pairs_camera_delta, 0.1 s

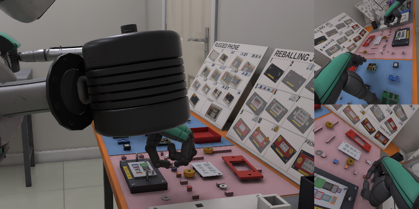R 32 133 757, 4 97 22, 99 -7 14, 0, tips 17 35 106, 18 57 108, 6 43 69, -10 41 61, -21 40 55. L -66 12 1099, 7 99 -8, -79 11 60, 96, tips 15 12 123, 21 -106 124, 4 -106 125, -13 -107 122, -28 -104 102. Base. Camera 335, 0 -98 -21

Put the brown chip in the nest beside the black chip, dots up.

R: position x=-34 y=-6 z=+31 rotation rx=-0.1 ry=-0.1 rz=+0.1 thumb thumb_x=+0 thumb_y=+2 thumb_z=-1 index index_x=+0 index_y=-2 index_z=-1 middle middle_x=+0 middle_y=+0 middle_z=+0 ring ring_x=+0 ring_y=+0 ring_z=+0 little little_x=+1 little_y=+0 little_z=+1 | L: position x=+0 y=+0 z=+0 | base forward=+0 left=+0 turn_left=+0.0
